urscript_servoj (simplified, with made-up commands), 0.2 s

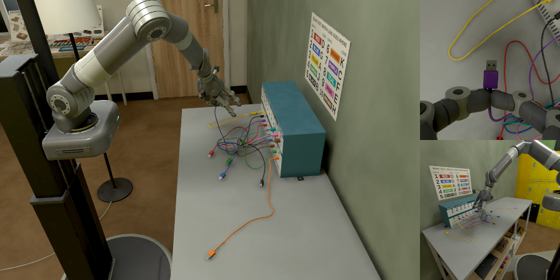R joints 15 48 57 113 118 -33 -55, 556 337 183, 24 33 -91, 85 -53 3, 0, tips 0 -11 159, 30 94 176, 0 9 162, -30 95 176. Torso joints 890. Base. Camera 510 -1015 893, 0 83 -55, 100 -4 -5
servoj([0.2661, 0.8445, 0.9987, 1.9783, 2.0674, -0.5758, -0.9667])
rq_move(255)
set_thumb([0.000, -0.011, 0.159])
set_index([0.030, 0.094, 0.176])
set_middle([0.000, 0.009, 0.162])
set_ring([-0.030, 0.095, 0.176])
set_torso([0.890])
set_base([0.000, 0.000, 0.0000])

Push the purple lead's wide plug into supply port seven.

servoj([0.2281, 0.7412, 0.9274, 2.0148, 2.0187, -0.5153, -0.7615])
set_thumb([0.000, 0.005, 0.148])
set_index([0.030, 0.095, 0.176])
set_middle([0.000, -0.017, 0.143])
set_base([0.000, 0.000, -0.0001])
